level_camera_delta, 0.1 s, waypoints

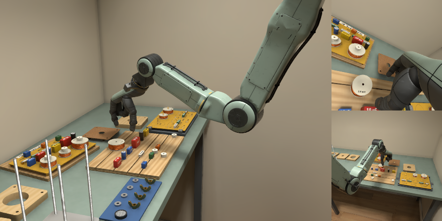R -160 415 1141, 0 100 1, -76 0 65, 44, tips 20 13 149, 20 99 150, 7 53 89, -13 49 79. Camera 503, 0 30 95, 100 1 0

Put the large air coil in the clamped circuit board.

R488501479499504500499t500501500i500500500m500500500r500500499
